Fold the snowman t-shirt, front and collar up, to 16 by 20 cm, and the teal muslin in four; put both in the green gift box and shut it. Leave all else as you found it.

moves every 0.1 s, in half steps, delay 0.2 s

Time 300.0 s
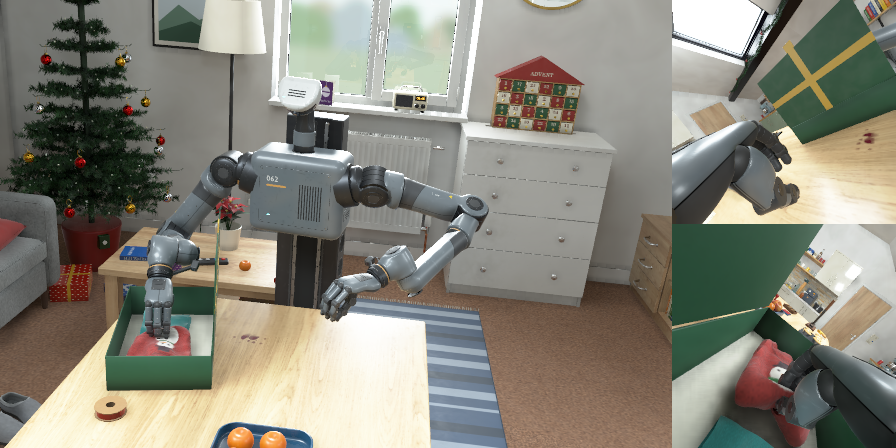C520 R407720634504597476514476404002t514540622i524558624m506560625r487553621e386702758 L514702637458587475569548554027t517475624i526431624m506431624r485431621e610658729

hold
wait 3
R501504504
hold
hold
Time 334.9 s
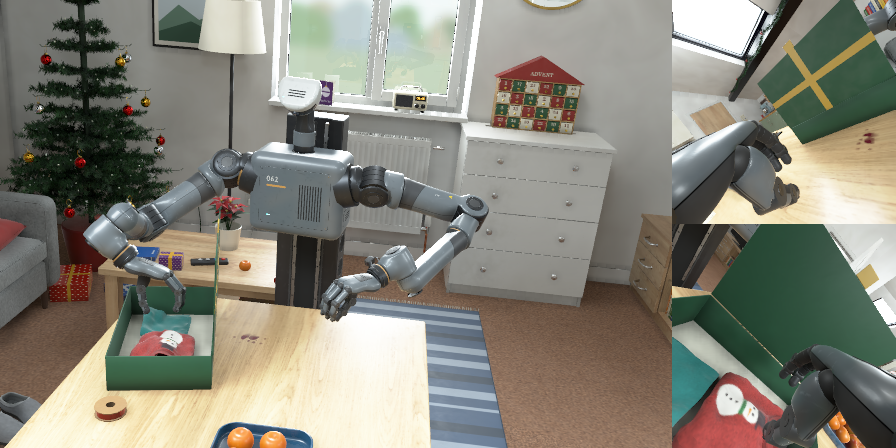C520 R408695626521596483597480510062t517508624i527587625m506586625r484585621e376677717 L514702637458587475569548554027t517475624i526431624m506431624r485431621e610658729

R497482521503502489500t500502500i500499500m500498500r500499500
R499484520502500490500t500507499i500496500m500497499r500499500
R498486518500500492500t499500500i500501500m500499500
Rt500498500i500499500
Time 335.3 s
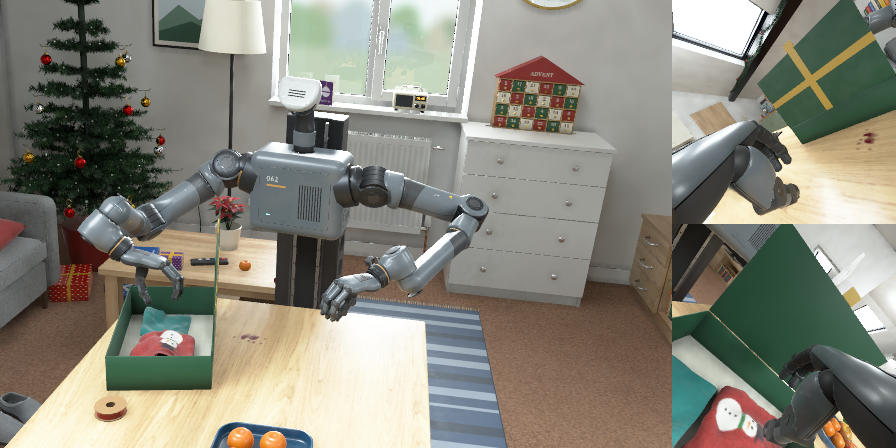C520 R407691630529594484596472509056t517512624i527584625m506583625r484583621e375678720 L514702637458587475569548554027t517475624i526431624m506431624r485431621e610658729

Rm500501500
R501500504
R501500504
Ri500499500
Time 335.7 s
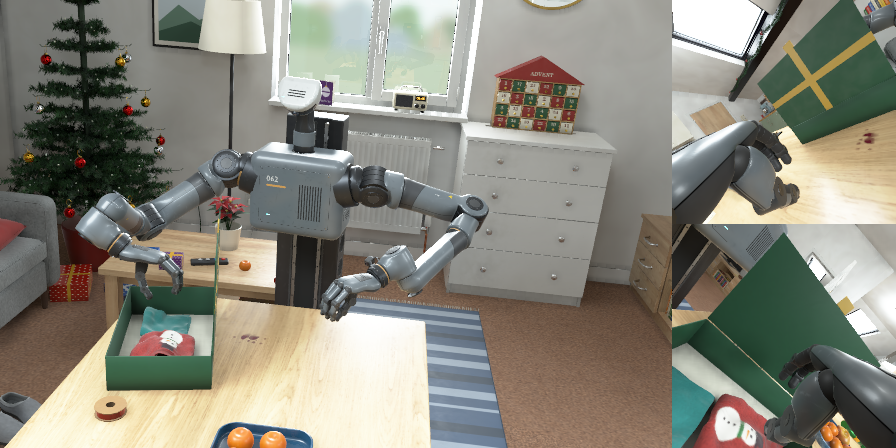C520 R407690632532594485595469509055t517511624i527583625m506582624r484583621e375678721 L514702637458587475569548554027t517475624i526431624m506431624r485431621e610658729

R501490504501500499500
R501480504503500497500t500501500i500501500r500499500
R503472503502502496500i500499500m500499500
R503470503502502496500i500500499m500500501r500498500
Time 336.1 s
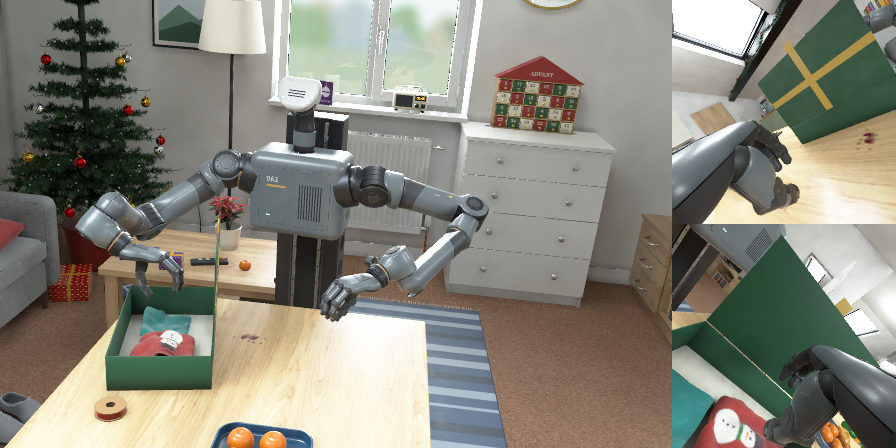C520 R407687632533593486594468509055t517511624i527583625m506582624r484582621e375678720 L514702637458587475569548554027t517475624i526431624m506431624r485431621e610658729

R504466504503502497500t500504500i500497500m500499500
R504464504503502497500t500502500i500498500m500498500
R507464505503502497500t500503500r500499500
R507462505503504497500t499500500i500499500m500498500r500499500
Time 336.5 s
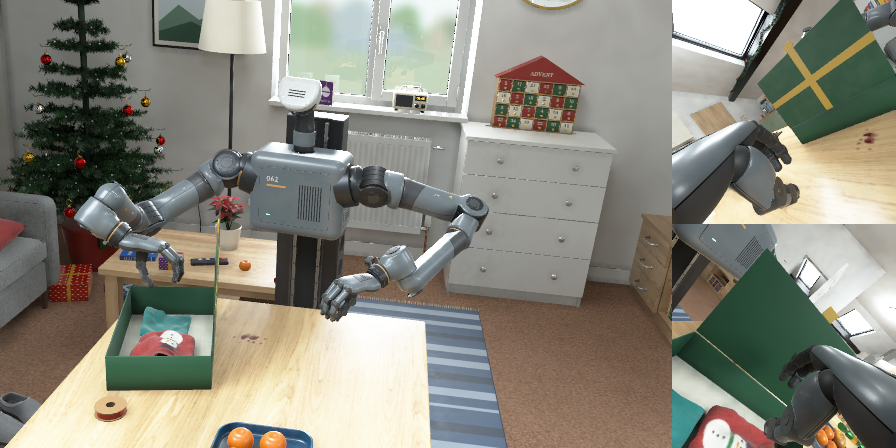C520 R408680632534593487594466507051t517514624i527581625m506581625r484581621e374675719 L514702637458587475569548554027t517475624i526431624m506431624r485431621e610658729

R510460505504504496500t500503500i500498500m500499500r500499500
R510460505504504496500t500499500i500499500r500498500
R512458505503504497500t500504500i500498500m500499500
R512456505503504497500t500501500m500498500r500498500
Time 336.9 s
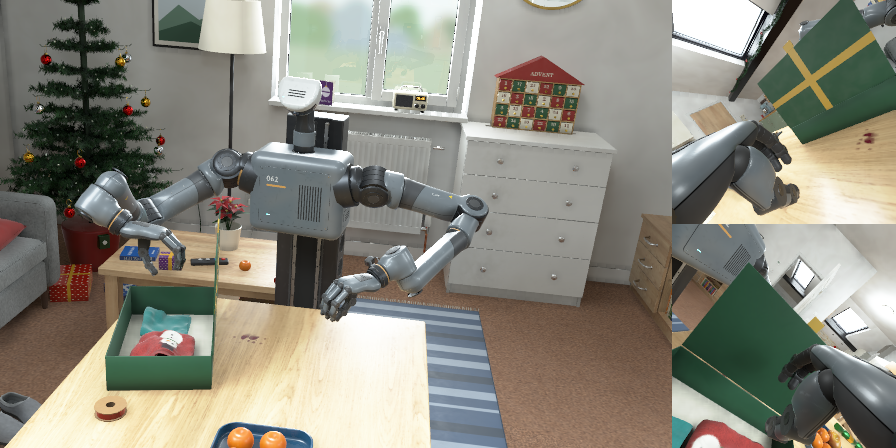C520 R410671633536593489593464503048t517515624i526579625m506580625r484580621e374673717 L514702637458587475569548554027t517475624i526431624m506431624r485431621e610658729

R514456506504504496500t500504500i500498500m500499500
R514456506504504496500t500501500m500498500r500498500
R514454506503506497500t500503500i500498500m500499500
R517452507503506497500t500500499m500498500r500498500
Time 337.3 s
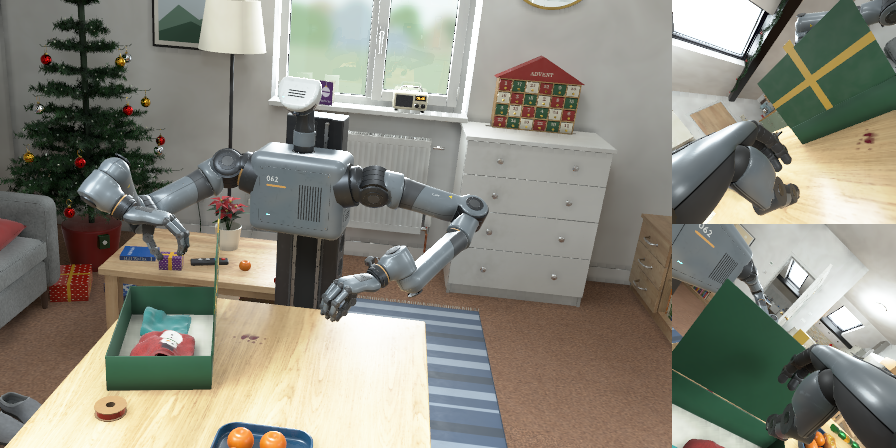C520 R413661633538592492593462499044t517518624i526577625m506578625r485578621e374670714 L514702637458587475569548554027t517475624i526431624m506431624r485431621e610658729

R519450507504508496500t500503500i500498500m500499500
R522448507504510496500t499500500m500498500r500498500e507470472
R524450508506510497500t500503500i500498500m500499500
R524452508506508497500t500500501m500498500r500498500
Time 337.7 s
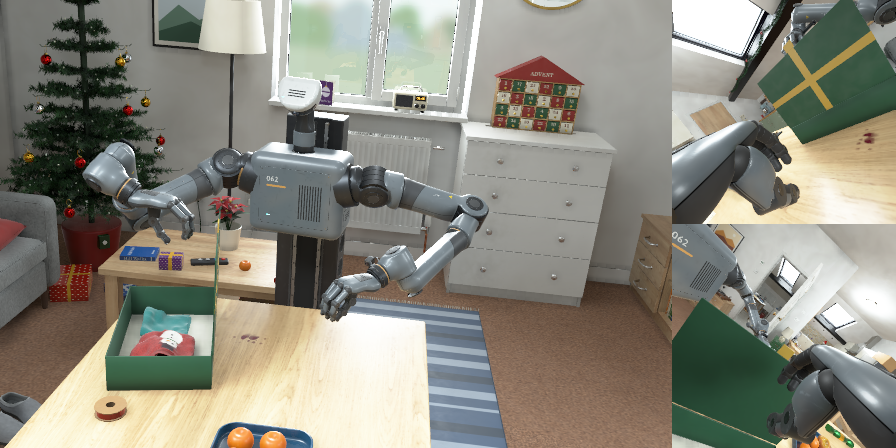C520 R417650634539592492591460492040t517520623i526575625m506576625r485576621e373666713 L514702637458587475569548554027t517475624i526431624m506431624r485431621e610658729

R528458507503508497500t501502500i500498500m500499500
R529464509501508499500t501506499i500496499m500498499r500498500
R529472509501506499500t500500499i500499500m500498500
R529478509t500499500
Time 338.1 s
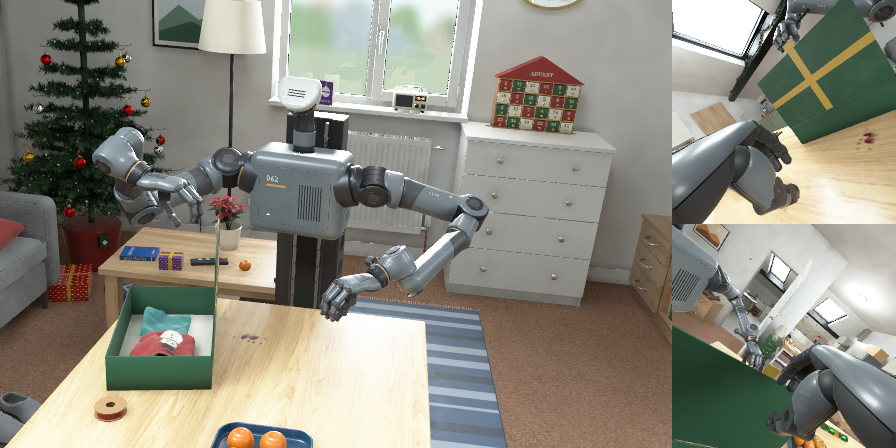C520 R423641635539592493590460485035t517522624i526573625m506575624r485574621e373662711 L514702637458587475569548554027t517475624i526431624m506431624r485431621e610658729

R529486509
R532492509i500499500m500499500r500499500
R534494508t500503500i500498500
R534496508t500501500i500499500m500499500r500499500
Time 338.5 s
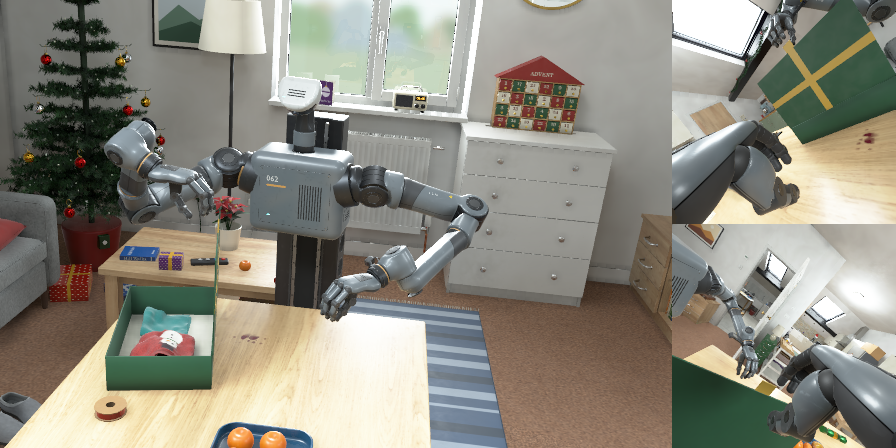C520 R430637636540592493590460484035t517521623i526572625m506573624r485573621e374661709 L514702637458587475569548554027t517475624i526431624m506431624r485431621e610658729

R535496509t500503500i500498500m500499500
R533498510t500499500i500499500m500501500r500499500
R529498509t499500500m500499500
R526498509t500499500i500501500
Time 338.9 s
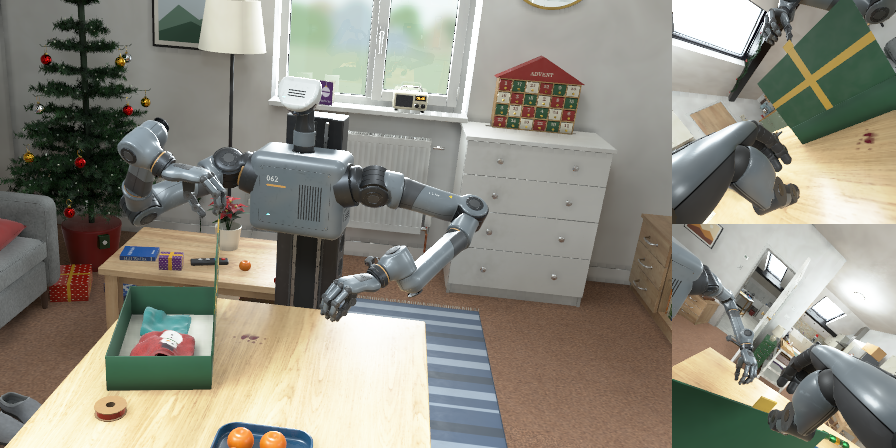C520 R437636637540592493590460484032t517523623i526570625m506572624r485572621e376662708 L514702637458587475569548554027t517475624i525431624m506431624r485431621e610658729

R515500505
R505502503
hold
hold
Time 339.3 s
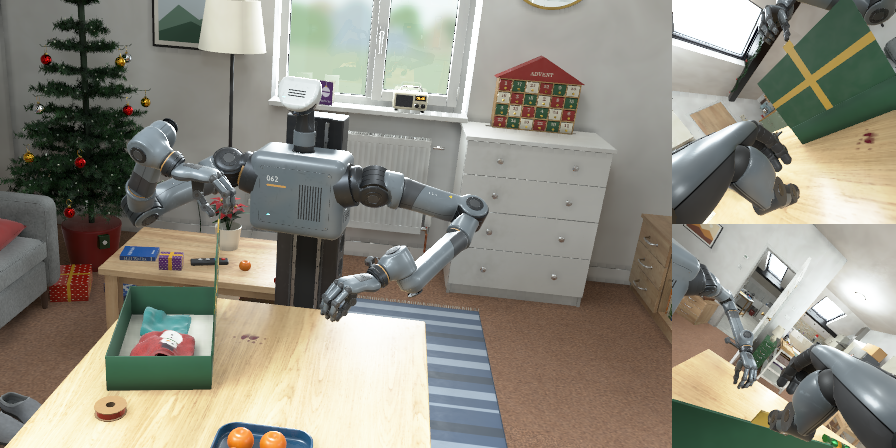C520 R440636637540591493590460484033t517522623i526571625m506571624r485571621e376662707 L514702637458587475569548554027t517475624i525431624m506431624r485431621e610658729

R501504504
R501506504
R501510504
R501510504
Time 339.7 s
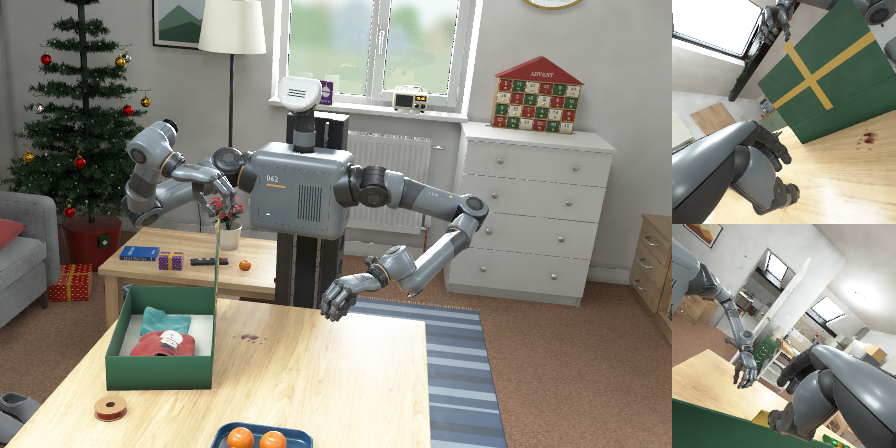C520 R441637638540591493590460484033t517522623i526571625m506571624r485571621e376662707 L514702637458587475569548554027t517475624i526431624m506431624r485431621e610658729

R501512504i500499500
R503512503i500499500r500499500
R503514503t500504500i500498500m500499500
R501514504t500501500i500499500
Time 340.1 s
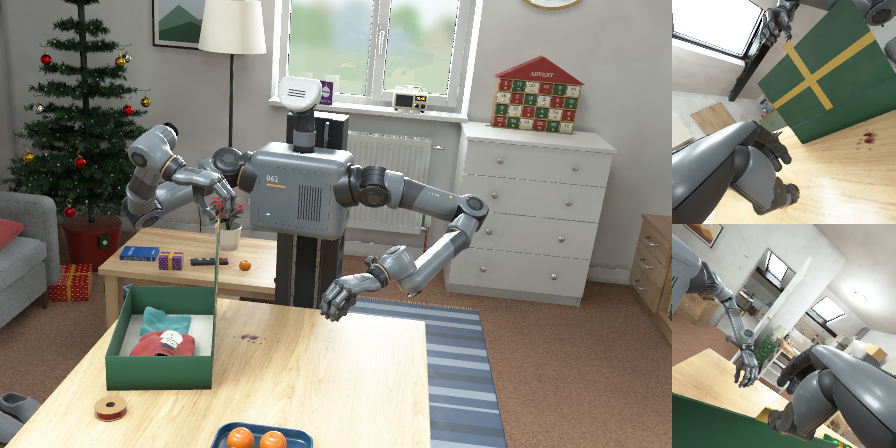C520 R441639638540591493590459484032t517522623i526571625m506571624r485571621e376664708 L514702637458587475569548554027t517475624i526431624m506431624r485431621e610658729

R501514504t500503500i500498500
R501512504t500501500i500499500m500498500r500499500
R500512503t500503500i500498500m500499500
R500512503t500501500i500498500m500498500r500498500
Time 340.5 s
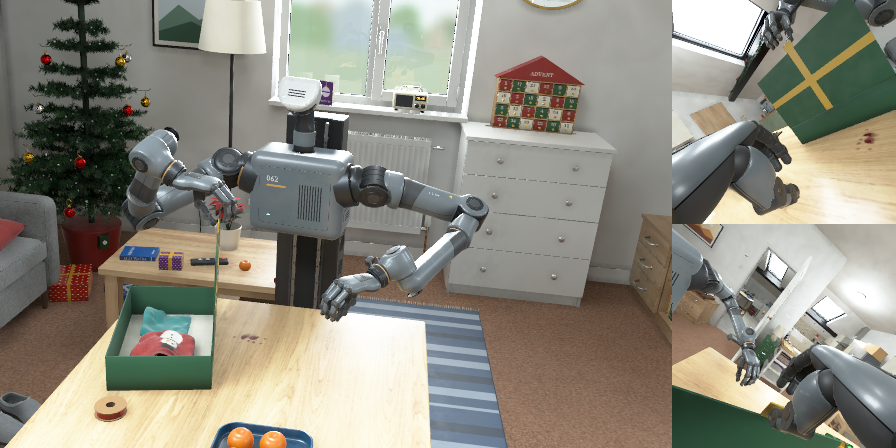C520 R441642638540591493590459484028t517525623i526569625m506570624r485570621e376666709 L514702637458587475569548554027t517475624i526431624m506431624r485431621e610658729

R498510504t500502500m500499500r500496500
R498508504t500509498i500495499m500497500r501494500
R500508503t500504500i500496500m500496500r500496500
R501508504m500495500r500497500
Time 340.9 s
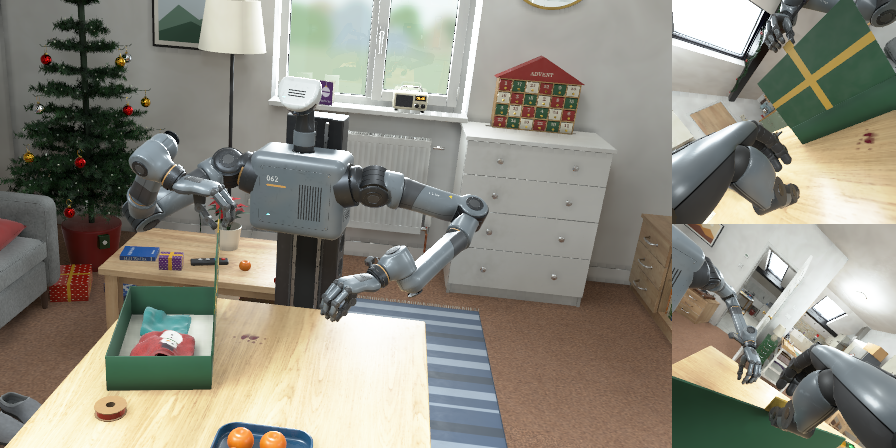C520 R441645638540591493590460484019t517530623i525565624m506567624r486565621e376667710 L514702637458587475569548554027t517475624i526431624m506431624r485431621e610658729

Rt500502500i500498500m500499500
Rt501514496i499492498m500496499
R500500503t500501500i500499500m500499500
Rt500505498i500497499m500497499
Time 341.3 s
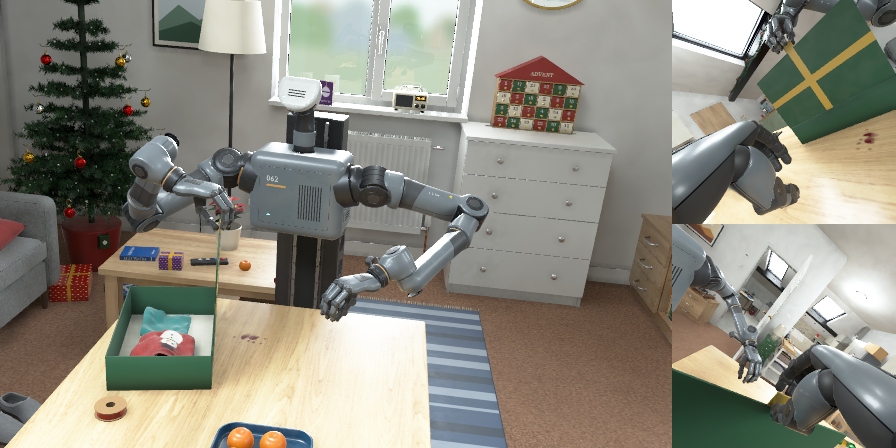C520 R441645638540591493590460484012t517534622i525561624m506564624r486563621e376667710 L514702637458587475569548554027t517475624i526431624m506431624r485431621e610658729

R500500503t499492502i500504501m500500501
R497500503501502499500
R491502502t500494502
R489502502t500498501
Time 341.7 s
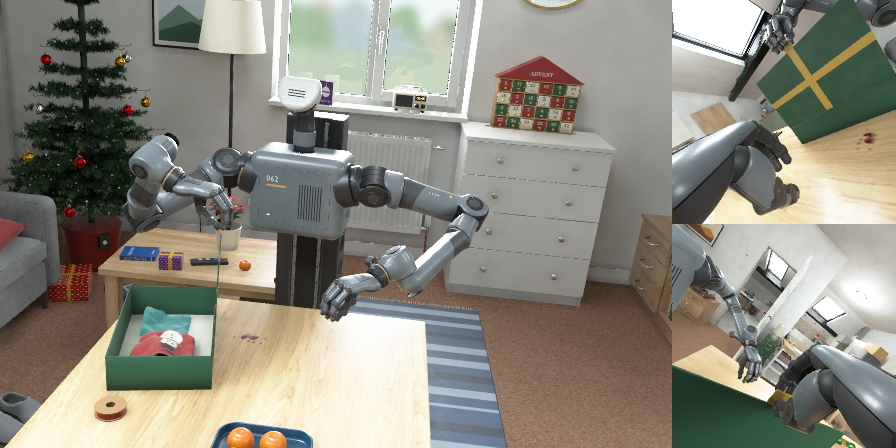C520 R441645638540591493590459483014t517532623i525562624m506563625r486563621e376667710 L514702637458587475569548554027t517475624i525431624m506431624r485431621e610658729

R489502502499502499500
R486500502497502497500
R483500502499502496500
R480502502499502496500
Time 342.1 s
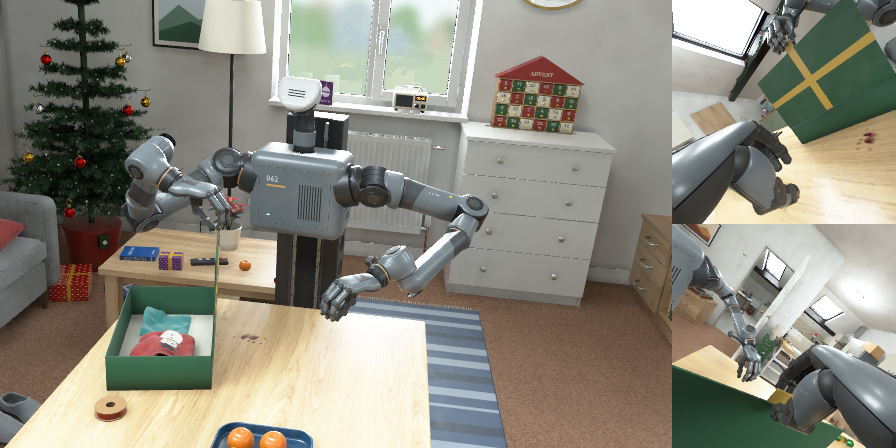C520 R438645637541591492589458483016t517531624i525563624m506563625r486563621e375668711 L514702637458587475569548554027t517475624i526431624m506431624r485431621e610658729

R476502500499504496500e502498496
R473502500499504496500e500496497
R470504500499504496500
R469504498499506493500
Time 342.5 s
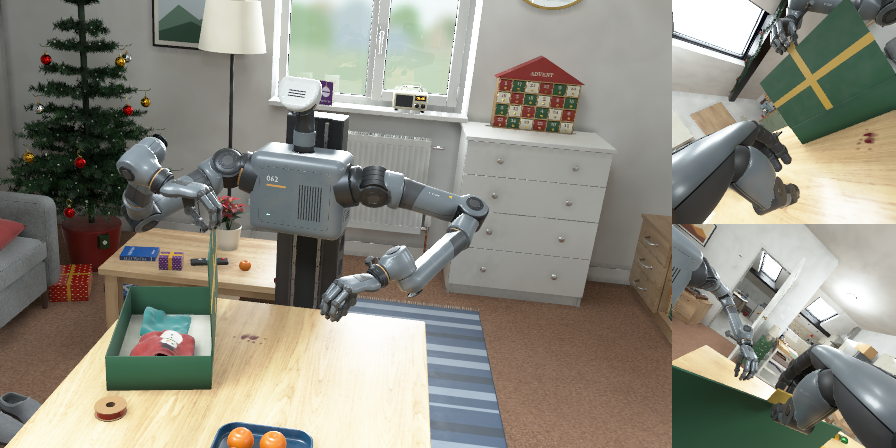C520 R432646636544589490587455481016t517531624i525563624m506563625r486563621e374669714 L514702637458587475569548554027t517475624i525431624m506431624r485431621e610658729

R466506498499506493500
R467508500497506494500
R467508500497506494500
R467508500497504494500
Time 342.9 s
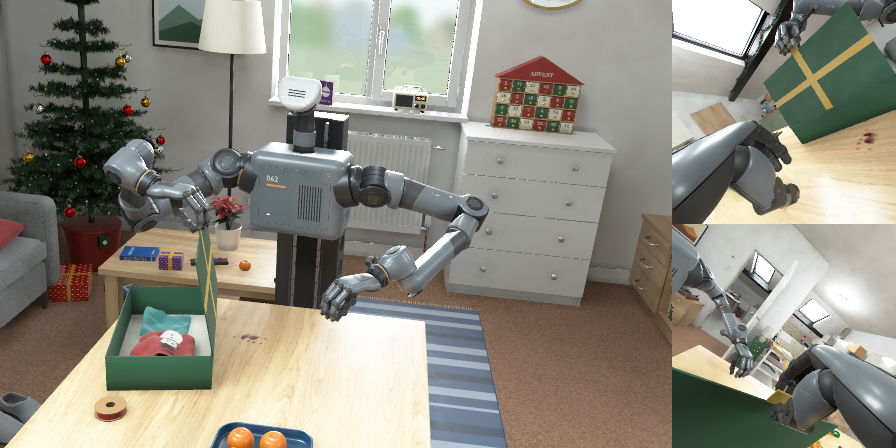C520 R426647635548587488584451478016t517531624i525563624m506563625r486563621e372671717 L514702637458587475569548554027t517475624i526431624m506431624r485431621e610658729

R467510500499504493500
R467512500499506493500
R467512500499506496500
R467512500499506496500
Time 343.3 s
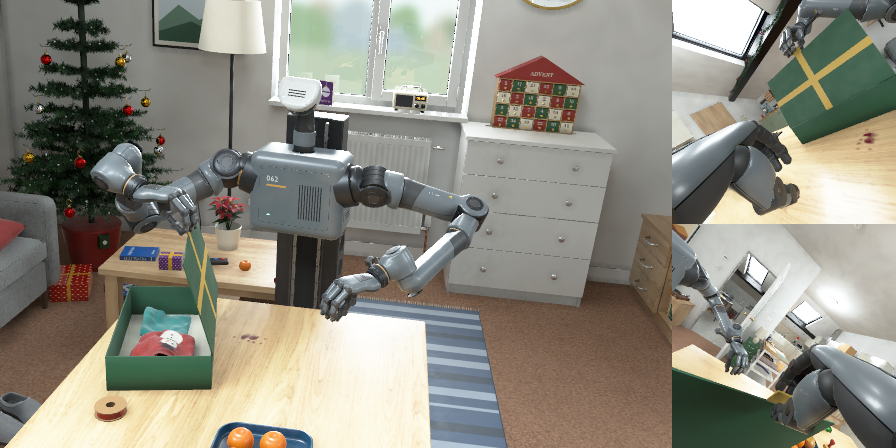C520 R418649634552584484580446475016t517531624i525563624m506563625r486563621e372673720 L514702637458587475569548554027t517475624i526431624m506431624r485431621e610658729

R470512500497506494500
R470516500497504494500
R470516500497504494500
R470516500497506494500
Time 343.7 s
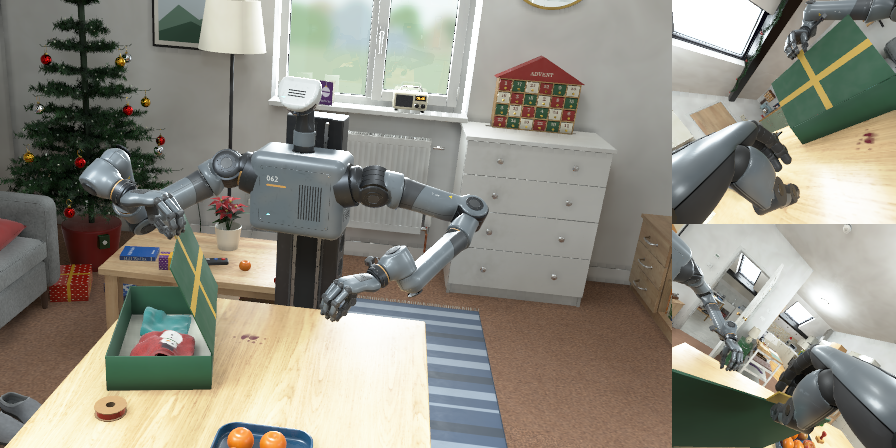C520 R412651633554582482577443473016t517531624i525563624m506563625r486563621e371675723 L514702637458587475569548554027t517475624i526431624m506431624r485431621e610658729

R470518500497506494500
R472518501497506494500
R472520501497506494500
R472520501497504494500
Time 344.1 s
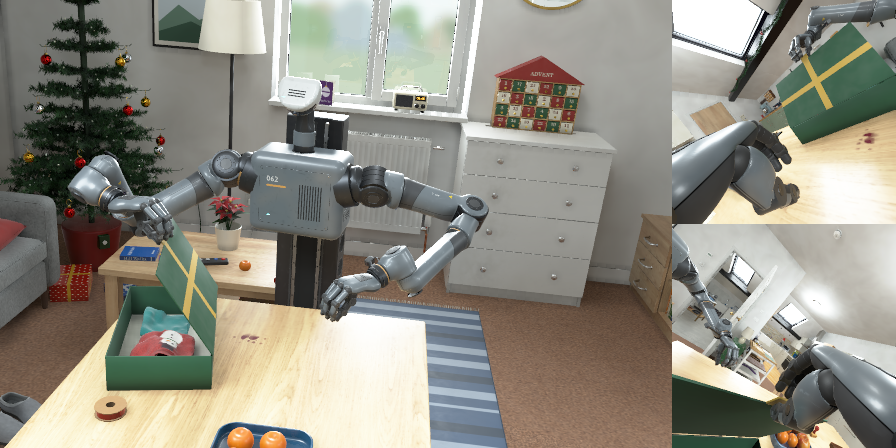C520 R405655632557579478574439471016t517531624i525563624m506563625r486563621e372677726 L514702637458587475569548554027t517475624i526431624m506431624r485431621e610658729

R473520500497504494500
R474522501497506494500
R474524501497506494500
R474524501496506496500
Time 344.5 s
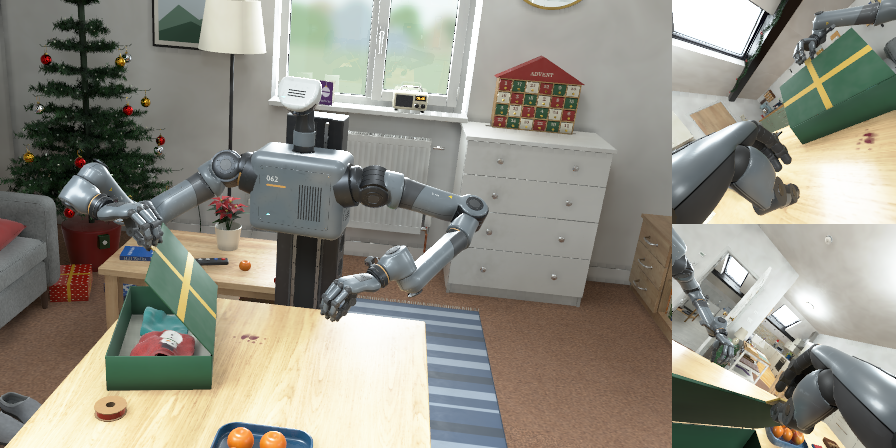C520 R399659631560576474570435469016t517531624i525563624m506563625r486563621e372680728 L514702637458587475569548554027t517475624i526431624m506431624r485431621e610658729

R476524500497506494500
R477524502497504494500
R477524502496504496500
R477526502497506494500
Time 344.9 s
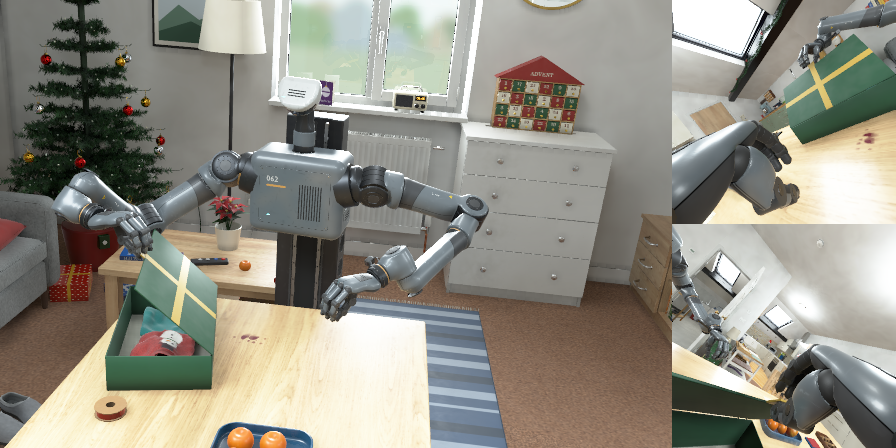C520 R393665631562573470565431468016t517531624i525563624m506563625r486563621e373682730 L514702637458587475569548554027t517475624i526431624m506431624r485431621e610658729

R479528500497506494500
R480528502497506494500
R481528503496506496500e504498483
R481530503496506496500
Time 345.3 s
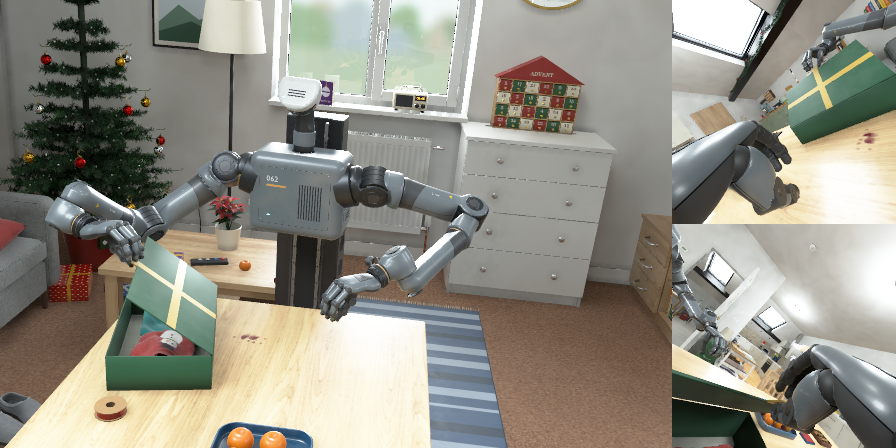C520 R389670630563570466561428467016t517531624i525563624m506563625r486563621e374685732 L514702637458587475569548554027t517475624i525431624m506431624r485431621e610658729

R481530503497506494500
R483530502497504494500
R486532502496504496500
R486530502496506496500
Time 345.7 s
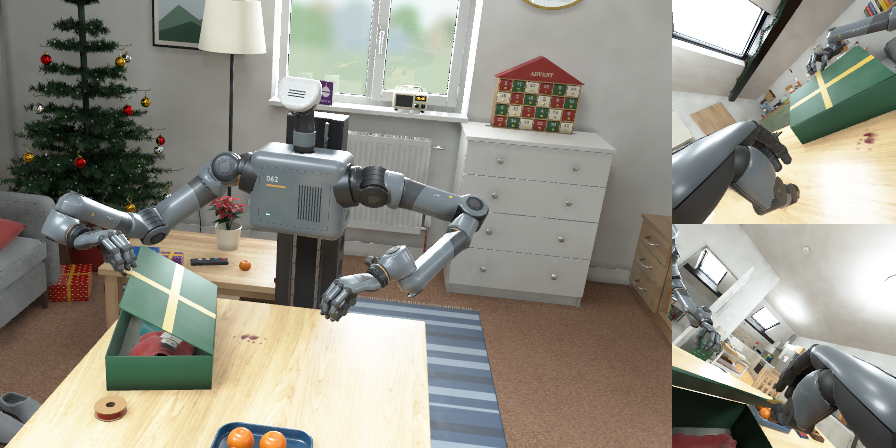C520 R384676630565566462557425466016t517531624i525563624m506563625r486563621e375687733 L514702637458587475569548554027t517475624i526431624m506431624r485431621e610658729

R487532504496506496500
R487532504497506494500
R490532504497506494500
R491534502496506496500
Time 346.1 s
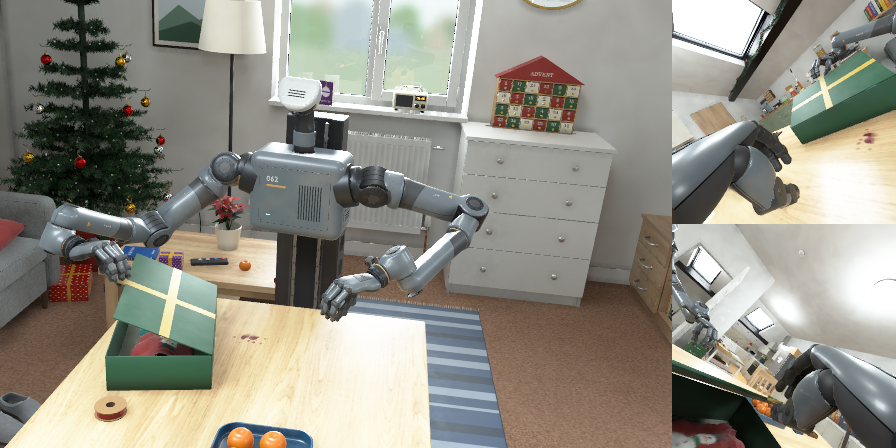C520 R381683629566563458552422466016t517531624i525563624m506563625r486563621e377690735 L514702637458587475569548554027t517475624i526431624m506431624r485431621e610658729

R493532504496504496500
R496518504497502497500
hold
R501500504
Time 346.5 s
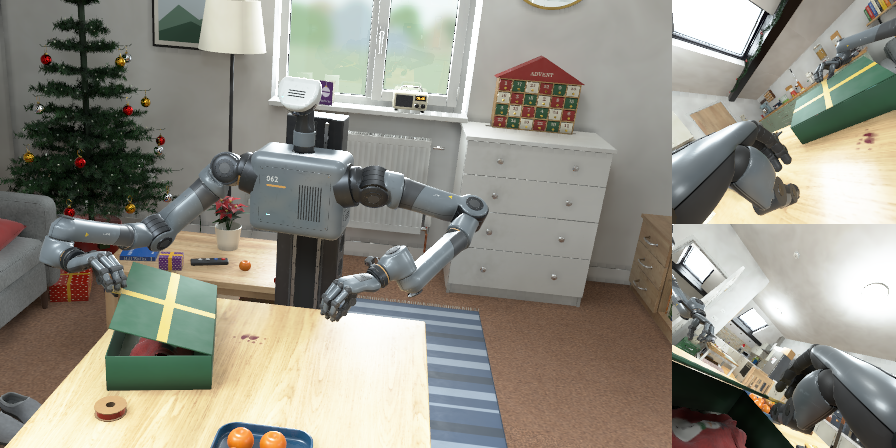C520 R379689629566559455549420466016t517531624i525563624m506563625r486563621e379692735 L514702637458588475569548554027t517475624i526431624m506431624r485431621e610658729

hold
hold
R500504503500502500500
R500510503499502499500
R498512504
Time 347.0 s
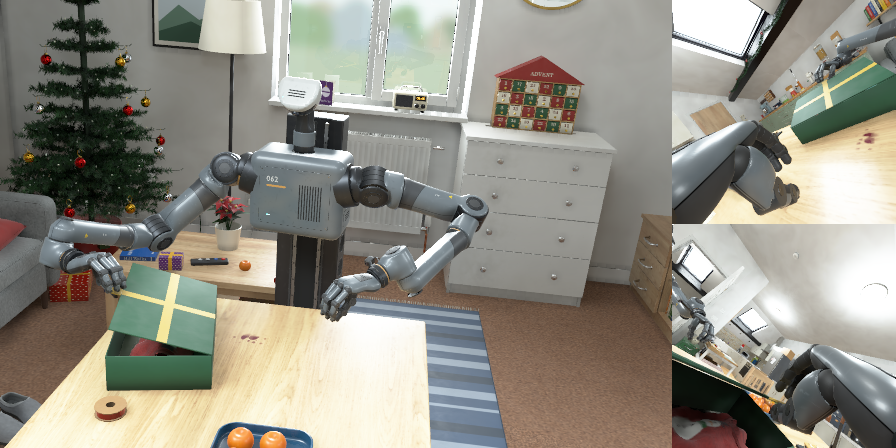C520 R379689629566560454549420466016t517531624i525563624m506563625r486563621e379692735 L514702637458587475569548554027t517475624i526431624m506431624r485431621e610658729

R498512504499502499500
R498512504499502499500
R498512504499502499500
R500510503497502497500
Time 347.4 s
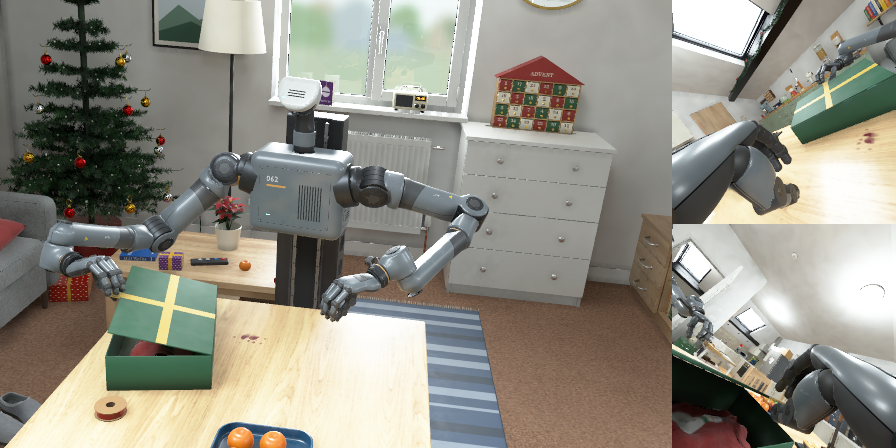C520 R379692629566558453547419466016t517531624i525563624m506563625r486563621e380693736 L514702637458587475569548554027t517475624i526431624m506431624r485431621e610658729

R501512504
R501512504499502499500
R500512503
R498512504499502499500
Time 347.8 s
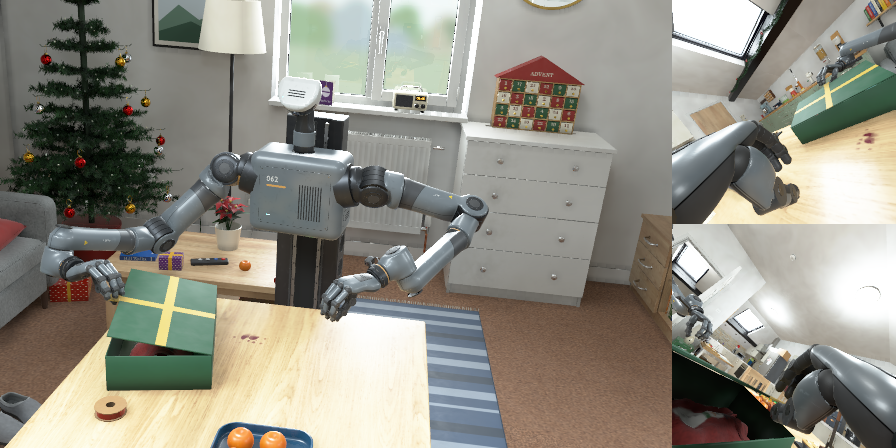C520 R378694629567557452546418466016t517531624i525563624m506563625r486563621e381694736 L514702637458587475569548554027t517475624i526431624m506431624r485431621e610658729

R498510504499502499500
R500512503499502499500
R501512504499502499500
R501510504499502499500
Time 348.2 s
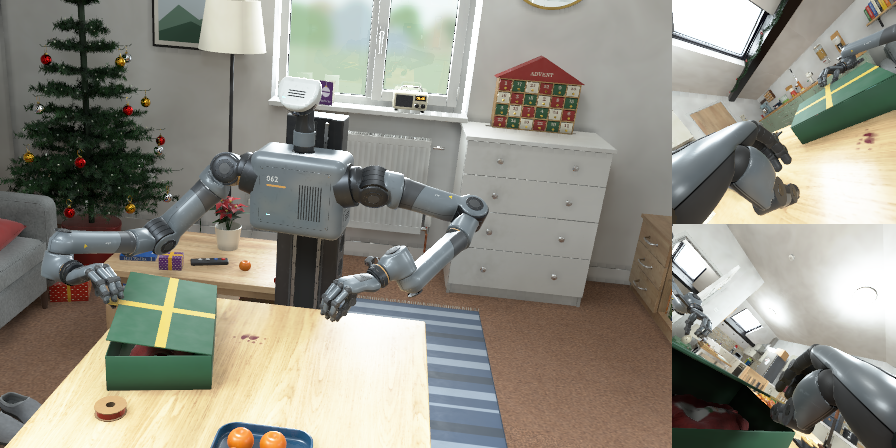C520 R378697629567556450544417466016t517531624i525563624m506563625r486563621e381695736 L514702637458587475569548554027t517475624i526431624m506431624r485431621e610658729

R501510504499502499500
R501512504499502499500
R500512503499502499500
R500512503497502497500
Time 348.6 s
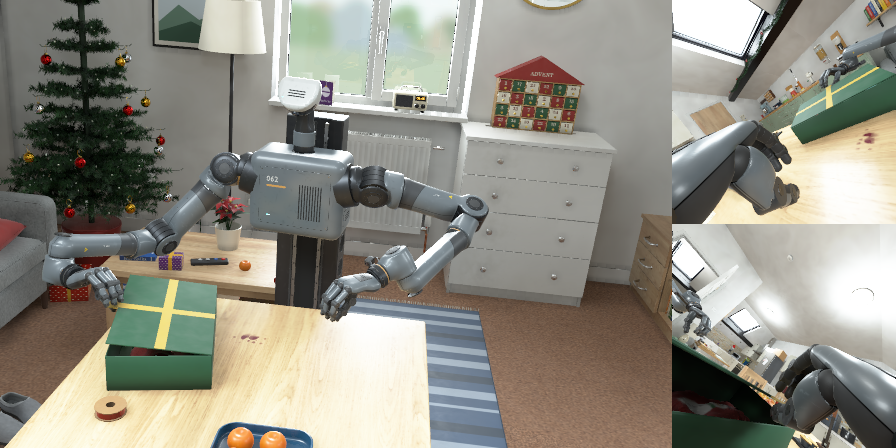C520 R378700629567554449543416467016t517531624i525563624m506563625r486563621e382696736 L514702637458587475569548554027t517475624i525431624m506431624r485431621e610658729

R501510504
R501510504499502499500
R501512504499504499500
R501512504
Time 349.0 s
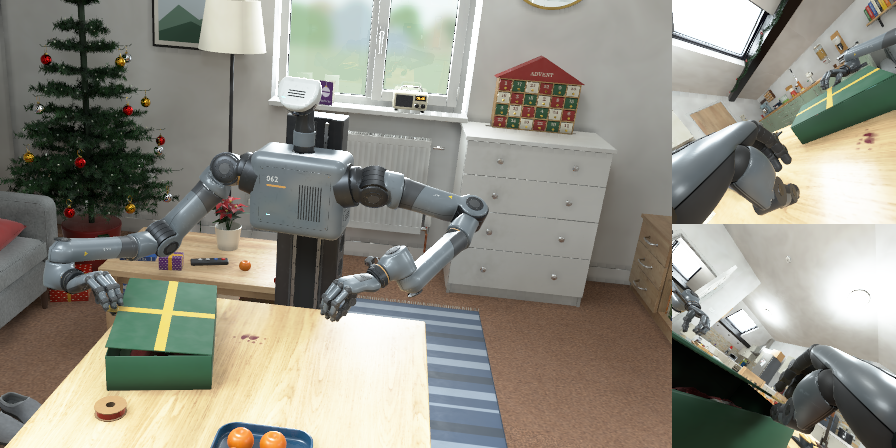C520 R377702629567553447541415467016t517531624i525563624m506563625r486563621e383697736 L514702637458587475569548554027t517475624i526431624m506431624r485431621e610658729

R501512504499502499500
R501512504
R501512504499502499500
R501510504
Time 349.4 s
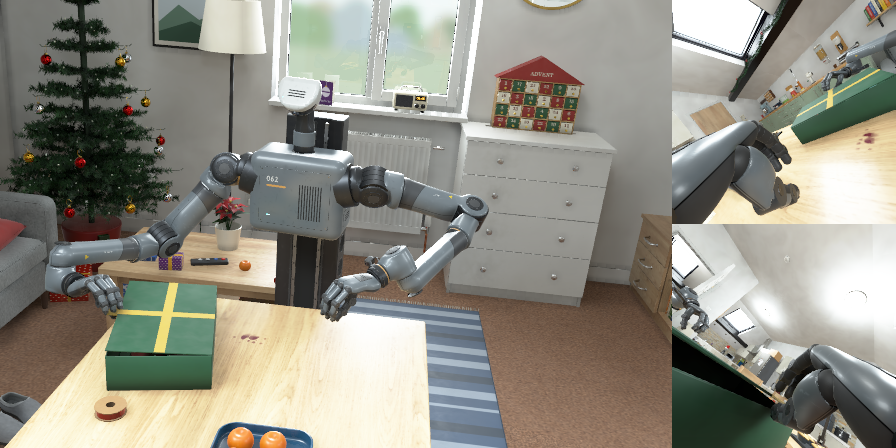C520 R377704629566552446540414467016t517531624i525563624m506563625r486563621e384698736 L514702637458587475569548554027t517475624i526431624m506431624r485431621e610658729

R501510504499502499500
R501510504499502499500
R503510503499502499500
R503508503
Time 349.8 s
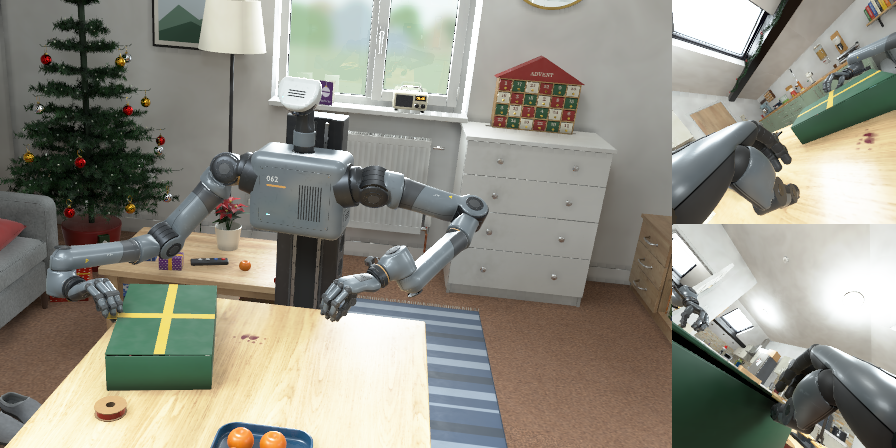C520 R377707629566550444538414467016t517531624i525563624m506563625r486563621e385698736 L514702637458587475569548554027t517475624i526431624m506431624r485431621e610658729

R501506504499500499500
R501504504
R503502503
R503502503500502500500
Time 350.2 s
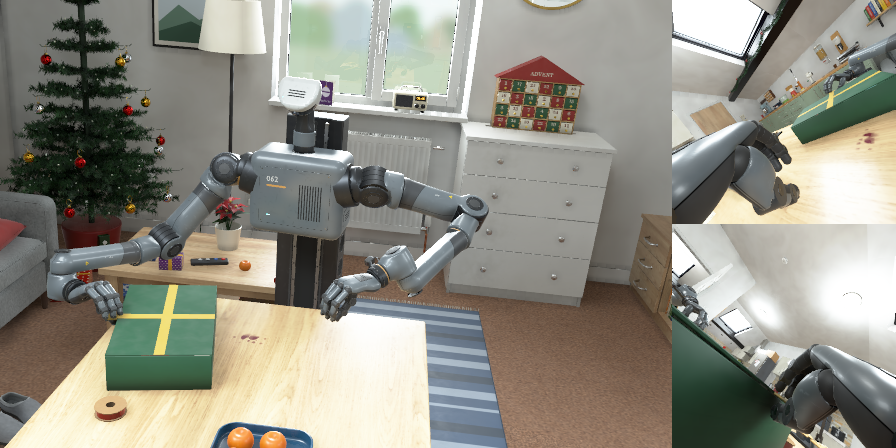C520 R377708629567549444537413468016t517531624i525563624m506563625r486563621e386699736 L514702637458587475569548554027t517475624i526431624m506431624r485431621e610658729

hold
hold
R500498503t500498500i500502501m500502500r500502500 Lt500502500i500498500m500498500r500498500
R497500503i500502501 L504498507t500503500i500497500m500497500r500497500
